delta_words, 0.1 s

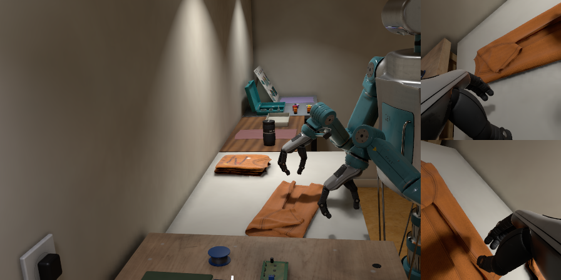R 258 517 1476, 0 100 0, -100 0 8, 24, tips 16 27 124, 21 66 125, 4 66 125. L 344 541 1188, 17 99 1, 98 -17 6, 70, tips 15 -5 124, 21 -89 125, 4 -89 125. Base. Camera 609, -2 25 97, 100 7 0

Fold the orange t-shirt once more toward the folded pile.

R right 0 tipaway 0 open 1t500500500i500500500m500500500 L left 1 tipaway 0 open 1t500500500i500500500m500500500 B492470569
